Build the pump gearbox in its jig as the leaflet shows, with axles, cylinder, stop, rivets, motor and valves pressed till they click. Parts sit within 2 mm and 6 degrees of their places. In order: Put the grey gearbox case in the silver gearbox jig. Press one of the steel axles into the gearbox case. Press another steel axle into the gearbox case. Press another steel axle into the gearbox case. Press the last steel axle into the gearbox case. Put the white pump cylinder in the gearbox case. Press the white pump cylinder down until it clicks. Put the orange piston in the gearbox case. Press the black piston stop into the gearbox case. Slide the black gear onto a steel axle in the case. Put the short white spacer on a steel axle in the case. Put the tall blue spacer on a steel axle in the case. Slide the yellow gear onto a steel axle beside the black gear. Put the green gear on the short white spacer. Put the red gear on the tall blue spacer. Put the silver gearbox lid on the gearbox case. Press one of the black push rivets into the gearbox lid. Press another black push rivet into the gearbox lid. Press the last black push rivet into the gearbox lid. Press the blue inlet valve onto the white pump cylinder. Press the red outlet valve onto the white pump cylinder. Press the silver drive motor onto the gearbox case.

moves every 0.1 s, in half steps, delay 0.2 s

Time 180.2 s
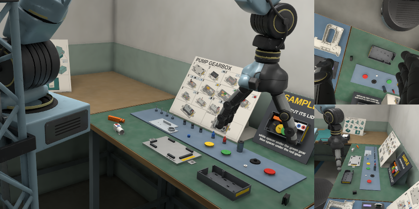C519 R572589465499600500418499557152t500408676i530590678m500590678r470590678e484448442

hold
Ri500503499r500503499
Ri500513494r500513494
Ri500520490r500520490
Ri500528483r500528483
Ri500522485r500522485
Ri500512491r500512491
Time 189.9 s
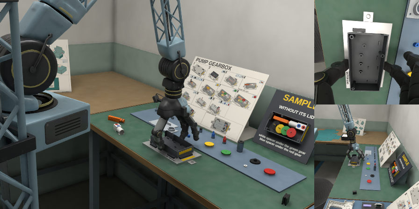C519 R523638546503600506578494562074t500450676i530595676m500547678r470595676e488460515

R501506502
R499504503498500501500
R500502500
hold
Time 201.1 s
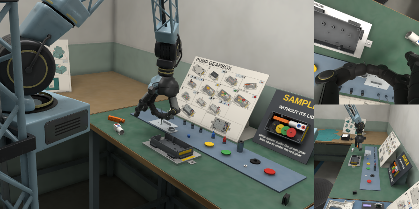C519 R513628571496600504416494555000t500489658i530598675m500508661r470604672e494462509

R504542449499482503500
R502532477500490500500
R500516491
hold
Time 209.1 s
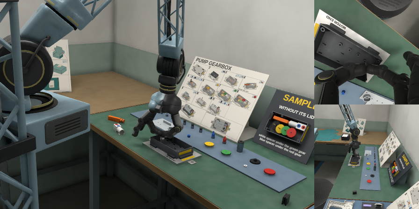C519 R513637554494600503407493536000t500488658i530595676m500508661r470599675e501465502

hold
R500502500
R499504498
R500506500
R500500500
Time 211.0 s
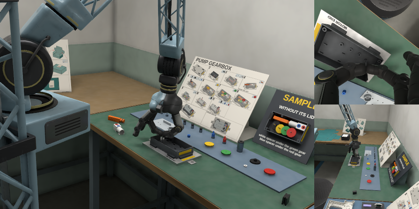C519 R514637554494600503407493536000t500488659i530595676m500508661r470599675e501465502

R500504500
R500504500
R500504500
R500504500
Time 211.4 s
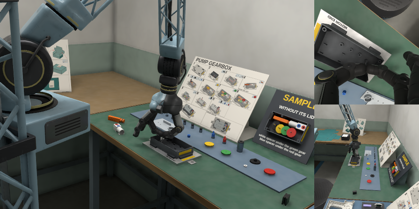C519 R514638554494600503407493536000t500488659i530595676m500508660r470599675e502465502

hold
hold
hold
R500506500
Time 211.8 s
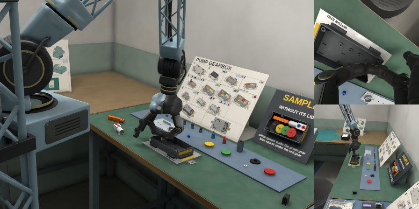C519 R514638554494600503407493536000t500488659i530595676m500508660r470599675e502466502

R500512500
R499516498
R497520499
Rt500511494m500482490
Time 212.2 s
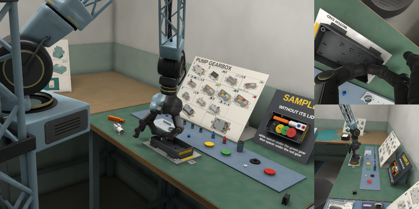C519 R514639554494600503407493536000t500488658i530595676m500508660r470599675e502466503

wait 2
R499512498t500506497m500490496
R499506498t500500499m500499500
R499502498t500499500m500501500
R500498500
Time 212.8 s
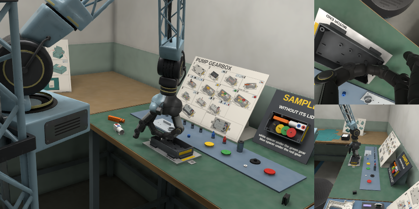C519 R514639554494600503407493536000t500488657i530595676m500508659r470599675e502466503

R500496500t500498500
R500494500t500498500m500502500
R500488500t500494500i500513493m500506500r500511493
R500482500t500495501i500520489m500507501r500515491
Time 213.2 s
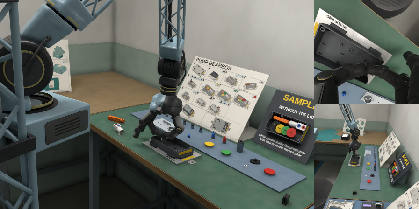C519 R514639554494600503407493536000t500487657i530595676m500509659r470599675e502466503

R499476498r500515490
R499474503i500515490r500513490
R499474525i500512491r500506495
R501476551r500507494
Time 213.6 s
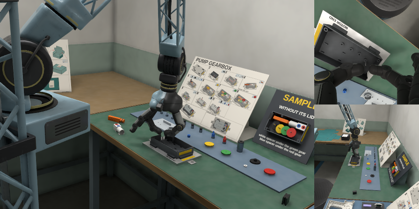C519 R514635554494600503407493536010t500482658i530612667m500515660r470614666e501464500

R499482579497498499500i500505495r500506495
R500488594499496498500i500502498
R500492603499496498500r500506495
R500494603499498498500
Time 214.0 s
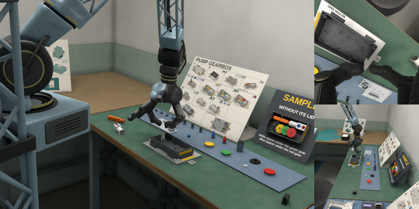C519 R514630564494600502407494536011t500482658i530623658m500516660r470615665e499463503

R498496604499498498500
R498498604500496496500r500505496
R500500603r500505496
R500500603501498497500r500505496
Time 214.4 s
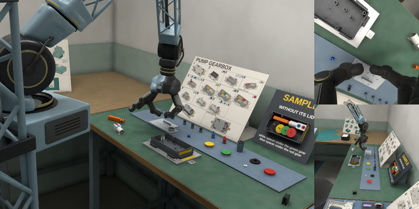C519 R514629586495600501406495534011t500481658i530625657m500516660r470618663e498469515

R500502603501498497500r500504496
R498504604501496497500
R498506604500496496500r500503497
R499508601r500505496
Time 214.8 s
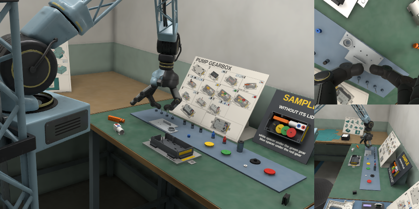C519 R514629608497600500405497532011t500481658i530625657m500516660r470623659e498477529

R501512600501498497500
R500516594501496497500r500503497
R501522573
R499524547503498496500
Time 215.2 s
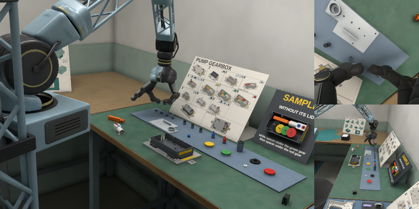C519 R514631631498600500405498530011t500481658i530625657m500516660r470624657e496489542

R502516521
hold
hold
hold
